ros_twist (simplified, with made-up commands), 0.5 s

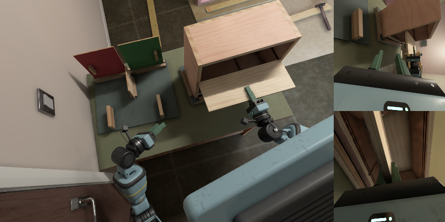R 561 -201 202, 100 5 0, 0 0 100, 12. L 512 221 210, 49 -76 -42, -29 -60 75, 36. Base. Camera 280 173 1024, 34 0 -94, -27 -96 -9

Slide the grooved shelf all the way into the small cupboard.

right_twist: {linear: {x: 0.007, y: -0.001, z: 0.002}, angular: {x: 0.00, y: 0.00, z: 0.00}}
right_gripper: {position: 0.000}
left_twist: {linear: {x: 0.000, y: 0.000, z: 0.000}, angular: {x: 0.00, y: 0.00, z: 0.00}}
left_gripper: {position: 0.036}
cmd_vel: {linear: {x: 0.000, y: 0.000}, angular: {z: 0.000}}
